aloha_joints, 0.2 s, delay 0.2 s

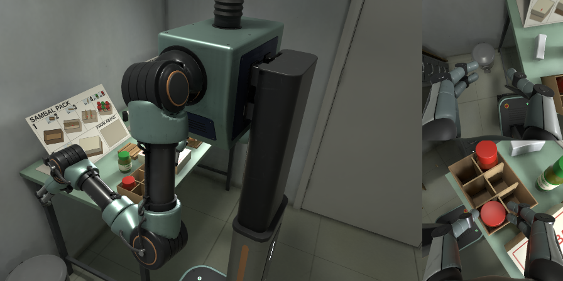R joints -24 1 114 34 -73 23, 348 -119 103, 28 53 -80, 89 -46 1, 49, tips 0 -33 145, 12 32 147, -12 33 146. L joints -15 14 122 14 -71 90, 461 262 186, 57 -8 -82, -14 -99 0, 50, tips 0 34 145, 12 -33 147, -12 -33 147. Torso joints 836. Base. Camera -262 647 847, 39 -75 -54, -87 -49 6
[-0.263, 0.243, 2.136, 0.244, -1.244, 1.566, 0.39, 0.000, 0.034, 0.145, 0.012, -0.033, 0.147, -0.012, -0.033, 0.147, -0.424, 0.023, 1.995, 0.600, -1.276, 0.397, 0.38, 0.000, -0.033, 0.145, 0.012, 0.032, 0.147, -0.012, 0.033, 0.146, 0.836, 0.000, 0.000, 0.000]

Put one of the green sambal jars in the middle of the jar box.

[-0.263, 0.242, 2.136, 0.243, -1.245, 1.566, 0.40, 0.000, 0.034, 0.145, 0.012, -0.032, 0.147, -0.012, -0.034, 0.147, -0.426, 0.025, 2.136, 0.585, -1.391, 0.477, 0.39, 0.000, -0.034, 0.145, 0.012, 0.033, 0.147, -0.012, 0.033, 0.146, 0.836, 0.000, 0.000, 0.000]
